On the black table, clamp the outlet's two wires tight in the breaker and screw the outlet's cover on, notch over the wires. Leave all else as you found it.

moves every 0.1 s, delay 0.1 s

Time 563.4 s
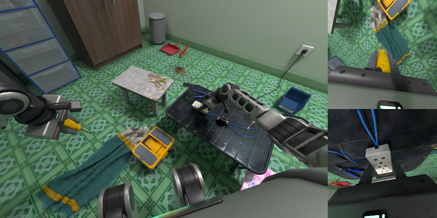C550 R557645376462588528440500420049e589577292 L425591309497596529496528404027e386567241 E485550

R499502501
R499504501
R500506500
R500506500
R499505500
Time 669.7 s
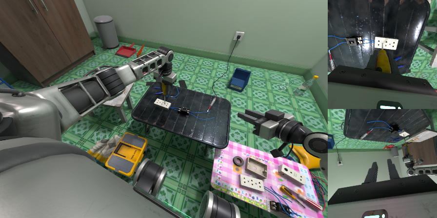C551 R577596324464546581409500459028e602581209 L501621380500600501421500562027e457560323 E526551

L498504499499557501500
L498504499500558501500e497495503
L498504499500558501500e497495503
L498504499500557501500e499497503
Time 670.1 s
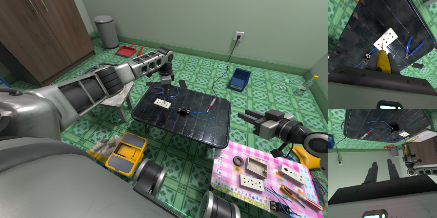C551 R577596324464546581409500459028e602581209 L501621380501600500485500599027e456558324 E526551

L498504499500557501500
L498504500500557501500
L498504500499557501500
L498504500500558501500
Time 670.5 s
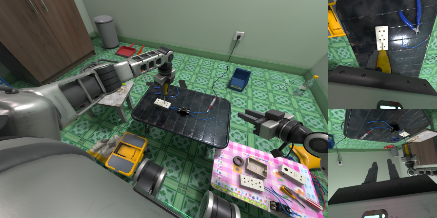C551 R577596324464546581409500459028e602581209 L501620380500600501567499575027e455556325 E526551

L498504499500556501500
L498504500500544500500
L498504500500530500500
L499504500500516501500
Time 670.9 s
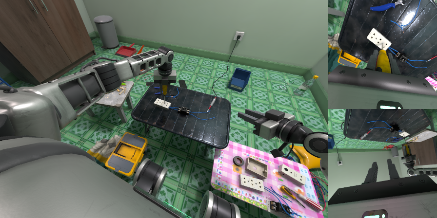C551 R577596324464546581409500459028e602581209 L500620380500600500600500495027e455555325 E526551

hold
hold
hold
L499502500500495500500
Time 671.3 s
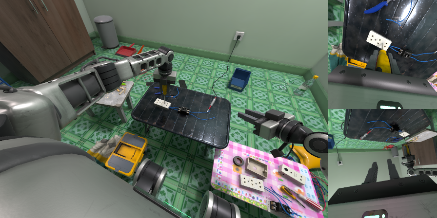C551 R577596324464546581409500459028e603581209 L500620380500600500598500480027e455555325 E526551

L499499501500491500500
L499496501
L500492501500496500500
L500489501500487500500
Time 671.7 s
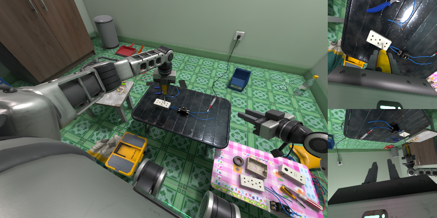C551 R577596324464547581409500459028e602581209 L500620380500600500599500488027e455555325 E526551

L500490500500475500500
L500494500500461500500e498497501
L500498500500450501500
L500499500500445501500
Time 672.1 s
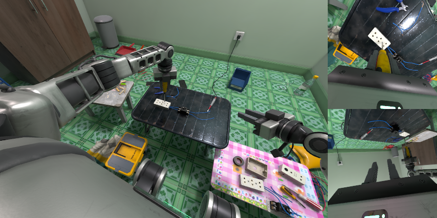C551 R577596324464546581409500459028e603581209 L500616380500600500597500525027e454554326 E526551

L500500499500444500500
L500500499500444500500
L500500500500445500500
L500500500500445500500
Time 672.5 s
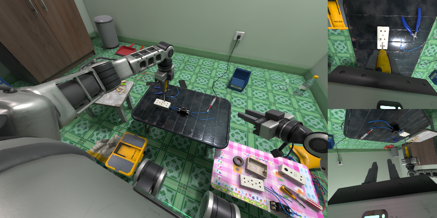C551 R577596324464546581409500459028e602581209 L500616380500600500545500589027e455555325 E526551

L500500500500444500500
L500500500500444500500e500502499
L500500500500444500500
L500499500500444500500
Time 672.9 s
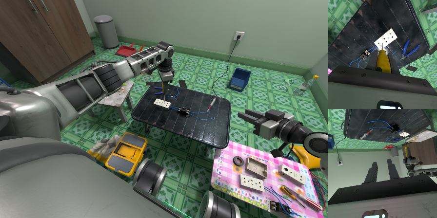C551 R577596324464546581409500459028e602581209 L500616380500600500462500593027e455557324 E526551

L500500500500444500500
L500500500500444501500
L500500500500444501500
L500500500500444500500e500503498
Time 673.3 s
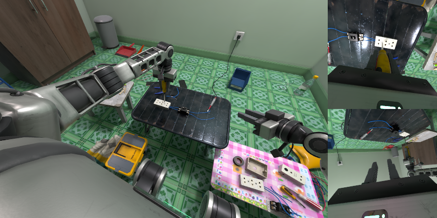C551 R577596324464547581409500459028e602581209 L500616380500600500405500532027e456559323 E526551

L499500500500444500500
L499500500500444500500
L500500500500444500500
L501501500501444500500
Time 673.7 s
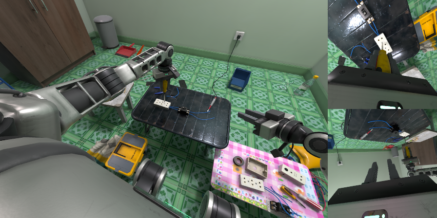C551 R577596324464546581409500459028e602581209 L500616380500600500414500449027e457561322 E526551

L500501500500446500500
L500501500500456500500
L500501500500468500500e501500500
L500501500500483500500
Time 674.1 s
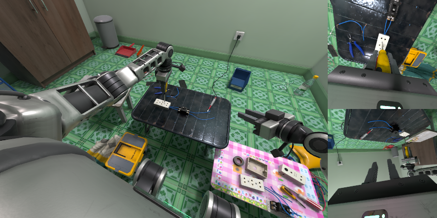C551 R577596324464546581409500459028e603581209 L500616380500600500475500403027e459563321 E526551

hold
hold
L500499500500500500500
hold
L500500500
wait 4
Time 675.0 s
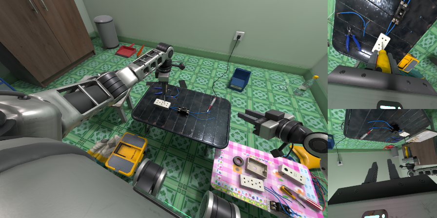C551 R577596324464546581409500459028e602581209 L500617380500600500490500401027e459563321 E526551

L500503500500498500500
L500506500500497500500
L500506500
L500504501
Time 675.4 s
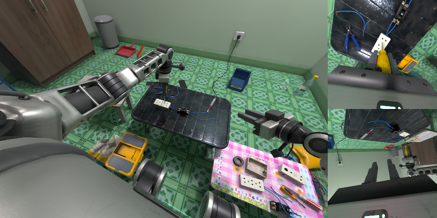C551 R577596324464546581409500459028e602581209 L500619380500600500492500400027e459563321 E526551

L500503501
L500502500
L500501500
L500501500
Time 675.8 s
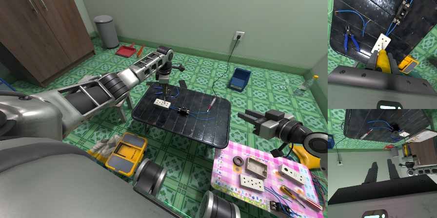C551 R577596324464546581409500459028e602581209 L500620380500600500492500400027e459563321 E526551

L500501500
L500501499
hold
L499500500
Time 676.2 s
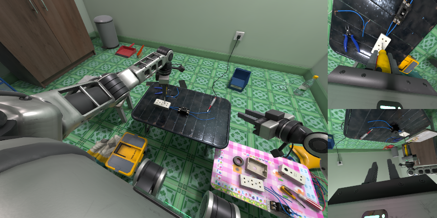C551 R577596324464546581409500459028e602581209 L500621380500600500492500400027e459564320 E526551

hold
hold
L500502499500514500500
L500504499500530500500
